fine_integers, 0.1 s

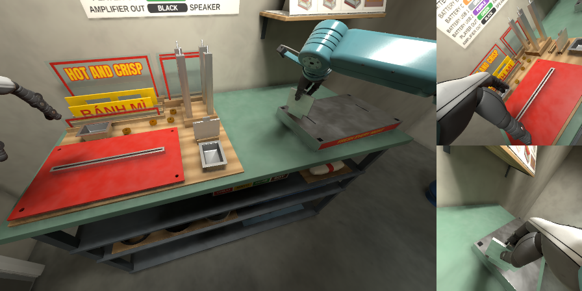R 707 -278 151, 29 6 -95, 55 -83 12, 1, tips 15 36 124, 20 52 125, 3 53 124. L 441 358 213, 0 0 -100, -100 0 0, 96, tips 15 12 123, 21 -106 124, 4 -106 125. Base. Head 0 45. Camera 214 0 402, 71 0 -70, 0 -100 0
70706,-27777,15094,29338,9161,4640,128,1494,3603,12374,1990,5200,12493,347,5263,12445,44123,35832,21271,22203,-22211,-23,9600,1521,1200,12309,2118,-10566,12424,410,-10620,12530,0,0,0,9,7795

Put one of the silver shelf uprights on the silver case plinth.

70836,-31789,14711,30245,7070,5470,0,1634,4823,11932,1967,4239,12100,394,4837,12239,44103,35814,21281,22208,-22213,-28,9600,1521,1200,12310,2117,-10566,12424,410,-10620,12530,-1,-1,0,32,7788
